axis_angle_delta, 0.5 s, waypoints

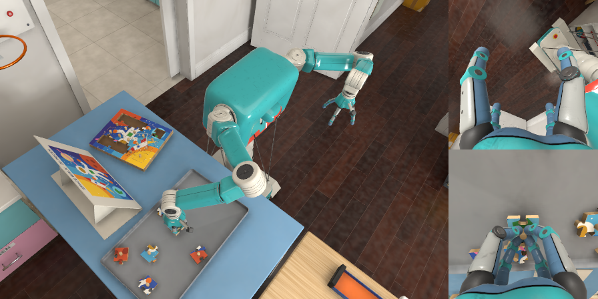R 138 -623 48, -1 0 -100, -73 -68 1, 7, tips 0 -11 123, 11 0 123, 0 10 123, -10 0 123. L 368 205 211, 0 0 -100, 0 -100 0, 126, tips 0 73 123, 73 0 123, 0 -73 123, -73 0 123. Base. Camera 557 -904 1277, -34 46 -82, 76 65 5

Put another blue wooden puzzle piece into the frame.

right position: -4.0 1.2 3.8; rotation: -0.01 0.01 -1.00 6.5; gripper: 0.0; thumb: 0.0 0.6 -0.3; index: -0.8 0.0 -0.4; middle: 0.0 -0.9 -0.4; ring: 1.0 0.0 -0.5
left position: 0.0 0.0 0.0
base: -0.1 0.0 0.0
